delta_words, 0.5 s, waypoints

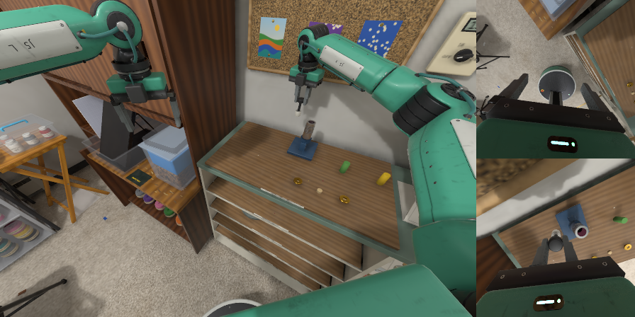R 256 292 665, 10 99 9, 71 -1 -71, 28. L -223 238 395, 0 100 0, 98 0 20, 110. Base. Camera 1377, 0 68 74, 100 0 0

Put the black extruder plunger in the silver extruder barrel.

R right 43 up 25 near 55 tipleft 1 close 4 L up 1 B500500500
